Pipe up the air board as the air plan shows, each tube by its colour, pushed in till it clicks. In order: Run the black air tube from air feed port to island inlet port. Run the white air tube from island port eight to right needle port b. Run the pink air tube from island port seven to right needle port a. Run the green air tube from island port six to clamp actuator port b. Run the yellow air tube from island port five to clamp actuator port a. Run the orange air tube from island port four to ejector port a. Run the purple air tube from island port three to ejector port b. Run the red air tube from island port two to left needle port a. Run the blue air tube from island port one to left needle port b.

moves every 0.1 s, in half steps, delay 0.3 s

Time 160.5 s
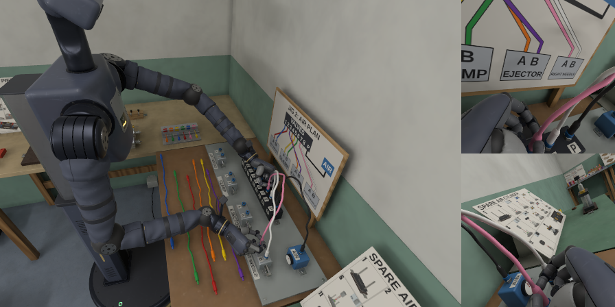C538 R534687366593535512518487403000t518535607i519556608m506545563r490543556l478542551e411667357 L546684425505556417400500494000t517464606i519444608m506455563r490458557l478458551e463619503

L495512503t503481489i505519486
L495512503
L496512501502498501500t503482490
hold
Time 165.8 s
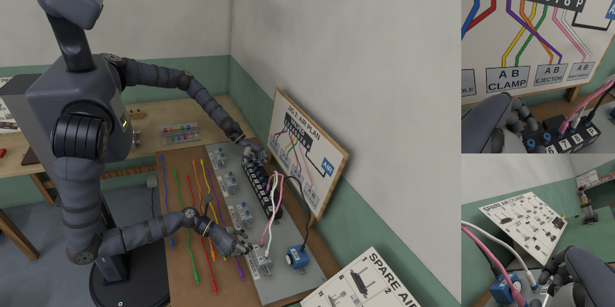C538 R520684364588543517529478407010t518529606i518565608m506543574r490540566l479539559e399664347 L532673446509569428401501489011t517471606i518435608m506457574r491461565l479461559e451614530

R474504489475478516500e493464436 L440504492522496504500
R474504489475478516500e496462437 L441506490522496504500
R474506489475480516500e499462442 L440510492524496504500
R476506489475480516500 L441510494524498504500
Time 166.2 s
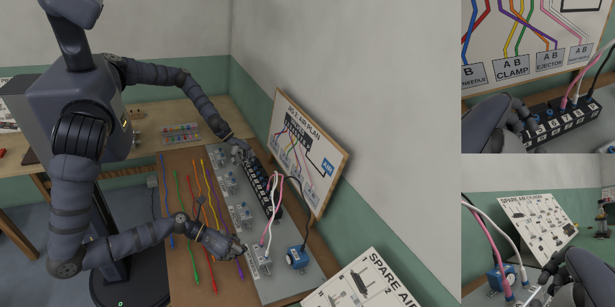C538 R514684361579557521546466418010t518529606i518565608m506543574r490540566l478539560e395658335 L519673446509581441401500486011t517472606i518435608m506457574r490460566l478461560e447613536

R475506491475478516500 L442512499522498504500e505498495
R475506491474478518500 L441514503522496504500e508498492
R474506489474480518500 L441514505524496504500
R474508489475480516500 L442514507524496504500
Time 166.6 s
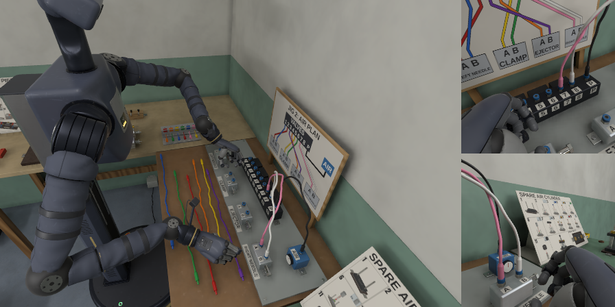C538 R508686359569570520562458434010t518529606i518565608m506543574r490540566l478539560e394650322 L506676446508590456401500483011t517472606i518435608m506457574r490460566l478461560e447614535

R476508489475480516500 L443516511522496504500
R475508491475478516500 L444516514522496504500
R475506491475478516500 L444518514524496504500e509510482
R473508491475480516500 L444518514524496504500e512508480
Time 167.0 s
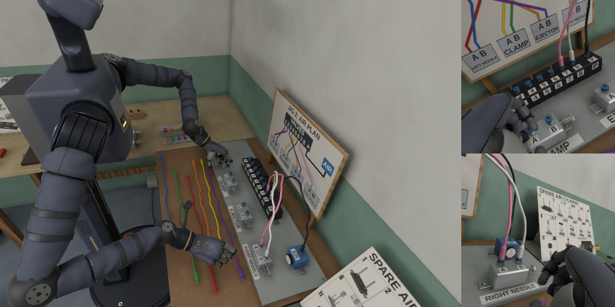C538 R502688357556581515577456453010t518529606i518565608m506543574r490540566l478539560e396640311 L493679447507596472402501480011t517472606i518435608m506457574r490460566l478461560e448615534

R476508489475480516500 L446518514524496504500e510512480
R476508489474480518500 L446518516522496504500e506518479
R475506491476480518500 L445518518522496502500e506520479
R475506491477478517500 L445518518524496502500e507522475
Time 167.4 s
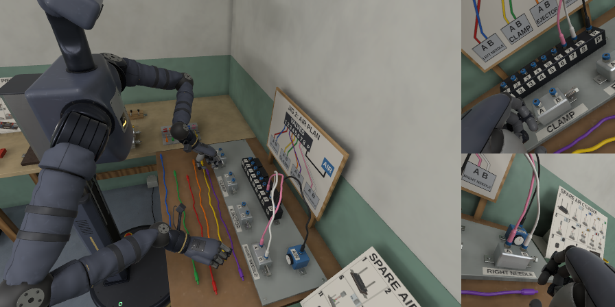C538 R496690354544589507587459475010t518529606i518565608m506543574r490540566l478539560e401629303 L481683451505599489403502477011t517472606i518435608m506457574r490460566l478461560e450617531

R476508489475478516500 L445520518524496504500e505524474
R476508489475480516500 L445518518524496504500e503526474
R475508491475480516500 L447518519524496504500e501528473
R475508491474478518500 L447518519522496504500e497530472
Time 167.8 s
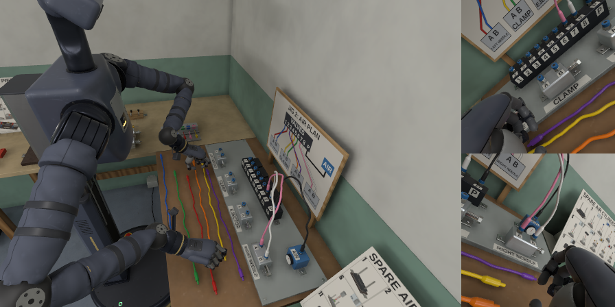C538 R491692352534594497594466493010t518529606i518565608m506543574r490540566l478539560e408619297 L470686455503600503403504475011t517472606i518435608m506457574r490460566l478461560e451621526

R475508491474478518500 L445520518522496504500e505522466
R473508491475480516500 L441522519522496504500e541484441
R470510488478484513500 L436524522520496503500e564456416
R470510488485488510500 L439522525516496502500e554460417
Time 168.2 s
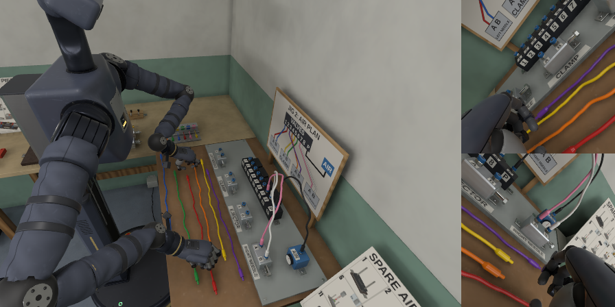C538 R485694349523596482597480517010t518529606i518565608m506543574r490540566l478539560e415611294 L457691460499598522404505473011t517472606i518435608m506457574r490460566l478461560e451627520

R472510488492492508500 L444518522510498503500e529482438
R481506493495496503500 L460514518e514494462
R490502499 L480506511e505498483
L495502503
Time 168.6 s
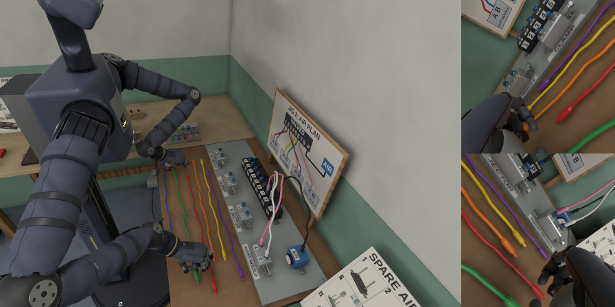C538 R478696346517594471595492529010t518529606i518565608m506543574r490540566l478539560e418606293 L444695465497594534404508471011t517472607i518435608m506457574r490460566l478461560e460622506

hold
hold
hold
hold
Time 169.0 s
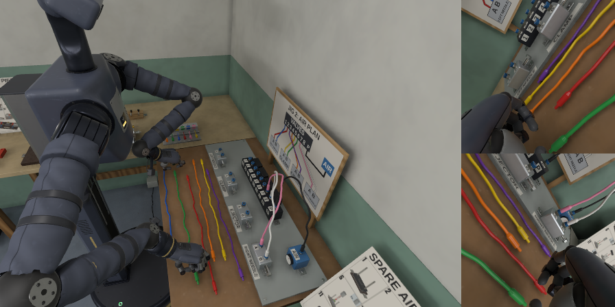C538 R476696345517594469595493531010t518529606i518565608m506543574r490540566l478539560e418605292 L440696467497594534404507471011t517472607i518435608m506457574r490460566l478461560e462622501

L499502502
L501502502
hold
hold
hold
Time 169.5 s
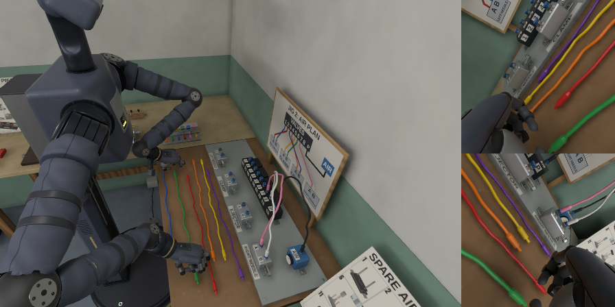C538 R476697345517594469595493530010t518529606i518565608m506543574r490540566l478539560e418605292 L440697467496594535404507471011t517472607i518435608m506457574r490460566l478461560e462622501

R500520500499498502500 L500520500e490516508
R502542501499498504500 L502540501499502502500e478532519
R502546501 L499546502e473538524
R500540500 L500540500e473534522
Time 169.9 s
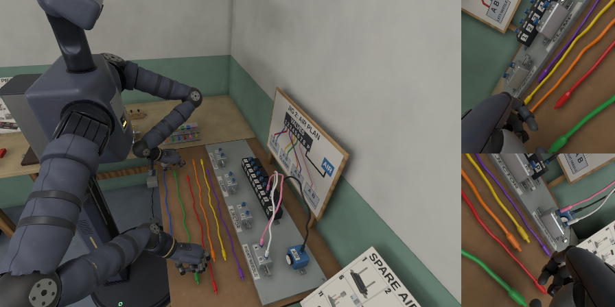C538 R476697345517594469595493531010t518529606i518565608m506543574r490540566l478539560e418605292 L440697467496594535404507471011t517472607i518435608m506457574r490460566l478461560e462621501

R500532500 L500530500e477528517
R500522500 L500520500500500500500e484520512
R500510500 L500510500
L500504500
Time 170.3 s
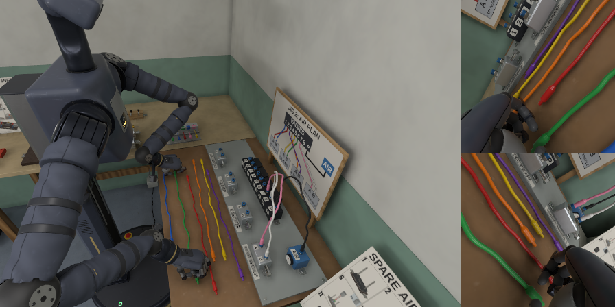C538 R476706345515594469595495531010t518529606i518565608m506543574r490540566l478539560e414614295 L440706467496594535404506472011t517472607i518435608m506457574r490460566l478461560e457629505

hold
Rt500504500i500496500 Lt500496500i500504500
Rt500505500i500495500 Lt500495500i500505500
Ri500495500 Li501505500
Ri500495500 Li501505500
